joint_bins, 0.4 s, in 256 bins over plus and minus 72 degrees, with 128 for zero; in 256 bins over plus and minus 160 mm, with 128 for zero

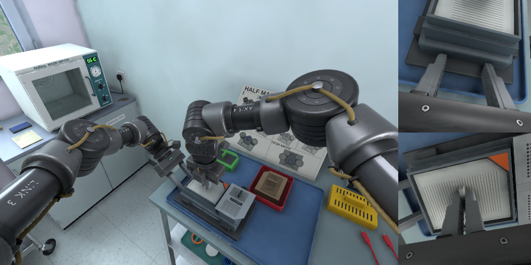R joints 101 -9 -118 76 -67 10 26, 551 11 942, 12 -6 -99, -51 -86 -1, 5. L joints 82 9 -126 40 -36 71 -152, 598 88 889, -39 -66 -64, -86 51 0, 49. Torso joints 770. Base. Camera 131 6 1480, 79 6 -61, 7 -100 0

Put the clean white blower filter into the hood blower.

130 128 129 131 126 127 131 58 129 129 129 130 127 126 128 114 128 128 128 128
